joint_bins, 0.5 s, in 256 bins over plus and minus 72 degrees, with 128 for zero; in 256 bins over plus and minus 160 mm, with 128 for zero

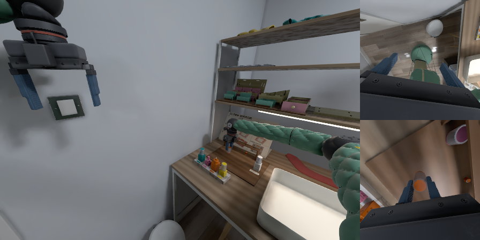R joints 88 65 -97 80 91 -81 4, 828 -627 77, 1 0 -100, 19 -98 0, 33. L joints 130 48 -86 120 -49 104 -101, 498 152 563, 0 0 -100, 0 -100 0, 110. Torso joints 607. Base. Camera 151 -29 626, 90 -26 -35, -27 -96 0

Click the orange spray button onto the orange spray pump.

124 124 129 126 127 131 100 63 128 128 128 128 128 128 128 255 128 128 128 128
